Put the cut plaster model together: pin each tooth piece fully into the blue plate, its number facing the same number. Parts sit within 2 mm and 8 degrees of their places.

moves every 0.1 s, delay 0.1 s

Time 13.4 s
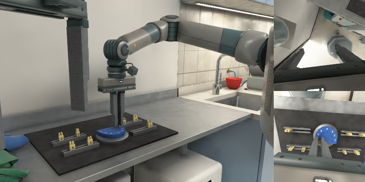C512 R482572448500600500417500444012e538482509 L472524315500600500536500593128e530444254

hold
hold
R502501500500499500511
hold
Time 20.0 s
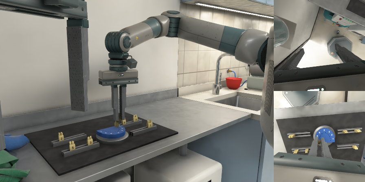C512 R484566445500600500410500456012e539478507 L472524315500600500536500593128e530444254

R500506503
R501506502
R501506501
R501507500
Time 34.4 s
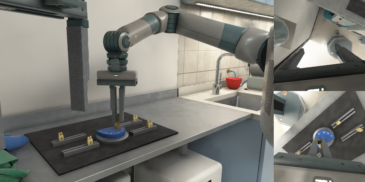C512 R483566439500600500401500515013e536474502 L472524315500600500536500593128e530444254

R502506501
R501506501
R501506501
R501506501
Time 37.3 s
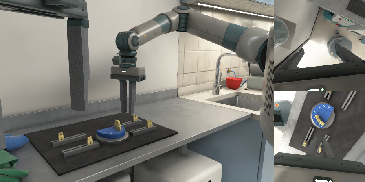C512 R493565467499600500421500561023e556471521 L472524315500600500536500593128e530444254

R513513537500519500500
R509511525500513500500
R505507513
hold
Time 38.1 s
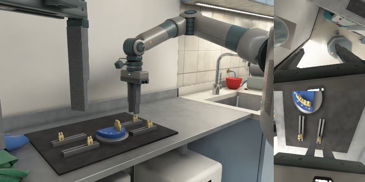C512 R497570480500600500437500578023e563474527 L472524315500600500536500593128e530444254

R501521501
R501525501
R500517501e493507498
R501509500
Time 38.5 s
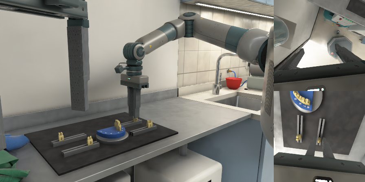C512 R497576480500600500437500578023e561478527 L472524316500600500536500593128e530444254

R501502500500500500487
hold
hold
hold
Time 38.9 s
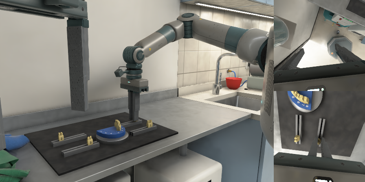C512 R497578480500600500437500578014e561478527 L472524315500600500536500593128e530444254

R501498500
R501492500
R501483499
R499473496
R497467489
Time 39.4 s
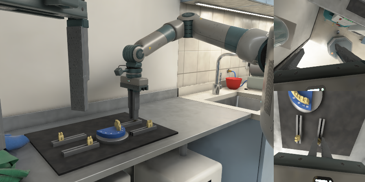C512 R496574480500600500437500578014e562476526 L472524316500600500536500593128e530444254

R493466477
R489468465
R484475452e469482468
R480482443e462484461
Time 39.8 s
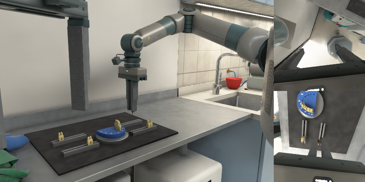C512 R494563472500600500437500578014e556469520 L472524316500600500536500593128e530444254

R478490437
R478496437
R480499440
R482500447
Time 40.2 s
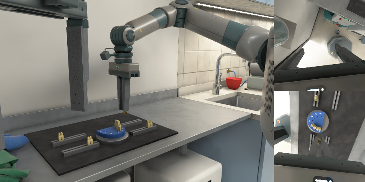C512 R486560451500600500437500578014e542466505 L472524315500600500536500593128e530444254

R486500459
R491503472
R496510486e488504486
R500516494e492507493
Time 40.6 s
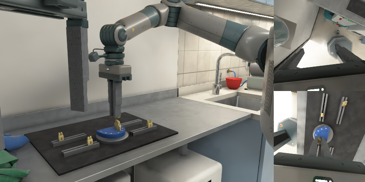C512 R481561437500600500437500578014e535467497 L472524315500600500536500593128e530444254

R501514499
hold
R501501501
hold
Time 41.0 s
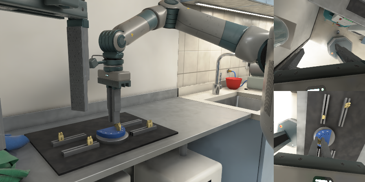C512 R480565436500600500437500578014e534468496 L472524315500600500536500593128e530444254

hold
R501500501500500500490
R501502501
R501505501
R502506501
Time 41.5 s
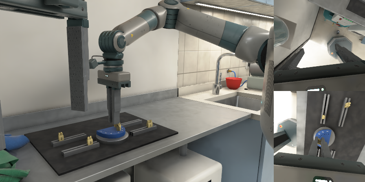C512 R480566436500600500437500578013e534469496 L472524315500600500536500593128e530444254

R502507501
R502507501
R502507501
R502506501
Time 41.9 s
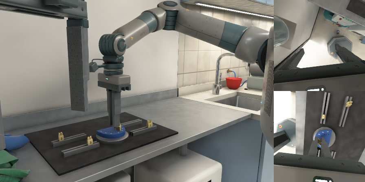C512 R480569437500600500437500578013e533470496 L472524315500600500536500593128e530444254

R502506501
R501506501
R501506501
R501506501
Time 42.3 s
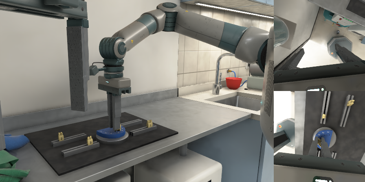C512 R480571437500600500437500578013e533472496 L472524315500600500536500593128e530444254

R501506500
R501505500
hold
hold
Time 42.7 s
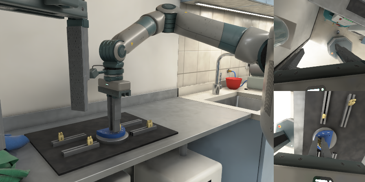C512 R480573437500600500437500578013e532473496 L472524315500600500536500593128e530444254

R501501501500500500510
hold
hold
R502498500
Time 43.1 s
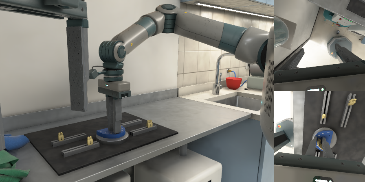C512 R480573437500600500437500578023e532473496 L472524315500600500536500593128e530444254

R502494500
R502485500
R500477499
R495474496
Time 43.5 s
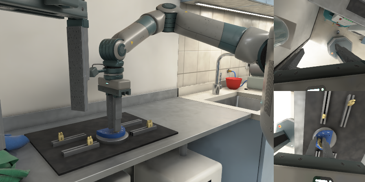C512 R480570436500600500437500578023e533471496 L472524315500600500536500593128e530444254

R487478490
R476486481
R466494475
R460499470
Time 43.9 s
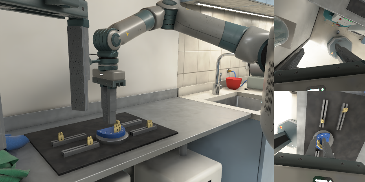C512 R473564431501600500437500578023e529471490 L472524315500600500536500593128e530444254

R461504471e474514459
R469515477
R480520485
R491516494
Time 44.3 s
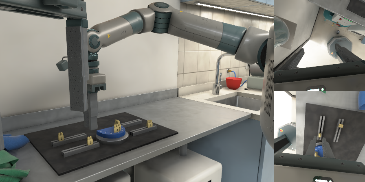C512 R461568423501600500437501578023e521476478 L472524315500600500536500593128e530443254

hold
hold
R502499500500500501500
hold
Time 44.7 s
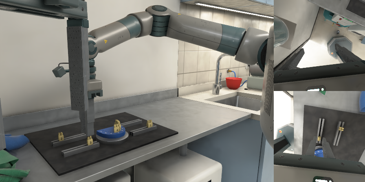C512 R460570422500600500437500578023e521477477 L472524315500600500536500593128e530443254

hold
R500511500
R500521500
R500524500
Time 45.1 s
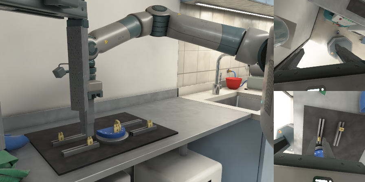C512 R460573422500600500437500578023e520479477 L472524315500600500536500593128e530444254

R501517500
R501508501
R502503501500500501487
hold
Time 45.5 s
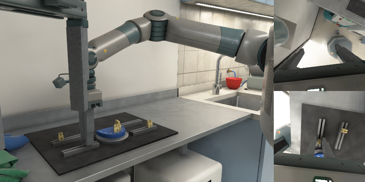C512 R460578422500600500437500578022e519482477 L472524315500600500536500593128e530443254

hold
hold
R501498500
R501491500500500500497
R502483500500501500506
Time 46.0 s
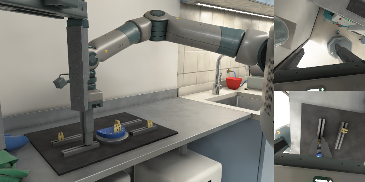C512 R460577422500600500437499578013e519481477 L472524315500600500536500593128e530444254

R504473502500503500500
R507467505500507500500
R512465511500515500500
R518467517500523499500
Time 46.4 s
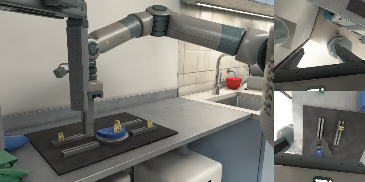C512 R462567423499600501443499582013e522475479 L472524315500600500536500593128e530443254

R524474523499531500500e520472520
R529482526499536500500
R529490527500537500500
R527495525500535499500
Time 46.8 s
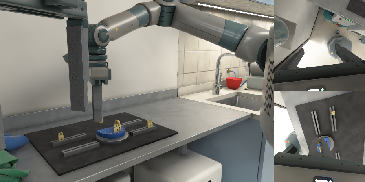C512 R470560431499600500479500598013e530465487 L472524315500600500536500593128e530444254

R521500519500527499500
R515503513500519499500
R509511507500510500500
R505515504500505500500
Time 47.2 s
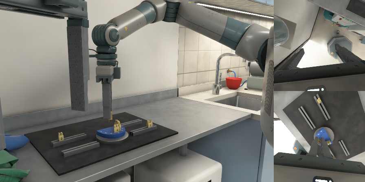C512 R476561436500600500506500600013e534462491 L472524315500600500536500593128e530444254

R502514501
hold
hold
R502499501
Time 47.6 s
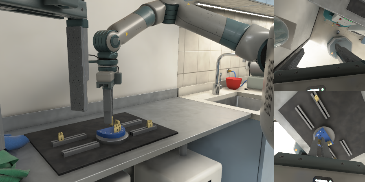C512 R476565437500600500508500600013e533464491 L472524315500600500536500593128e530444254

hold
R502499501500500500490
R501502501
R502504500
